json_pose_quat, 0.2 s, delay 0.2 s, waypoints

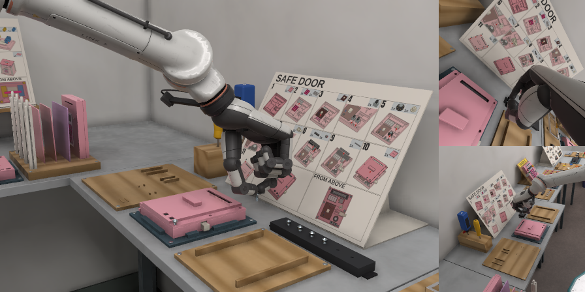R 320 -609 53, -18 -12 -98, 54 -84 1, 0, tips 24 55 155, 26 77 157, 9 62 100, -14 58 89, -30 56 80. Base. Camera -509 -517 362, 97 -2 -25, -2 -100 1
{"arm": {"position": [0.320, -0.609, 0.053], "rotation": [0.034, 0.953, 0.281, -0.106], "gripper": 0.000, "thumb": [0.024, 0.055, 0.155], "index": [0.026, 0.077, 0.157], "middle": [0.009, 0.062, 0.100], "ring": [-0.014, 0.058, 0.089], "little": [-0.030, 0.056, 0.080]}, "base": [0.000, 0.000, 0.000]}

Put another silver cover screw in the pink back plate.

{"arm": {"position": [0.364, -0.569, 0.052], "rotation": [0.029, 0.954, 0.279, -0.104], "thumb": [0.024, 0.057, 0.154], "index": [0.027, 0.075, 0.157], "middle": [0.009, 0.062, 0.101]}, "base": [0.000, 0.001, 0.000]}
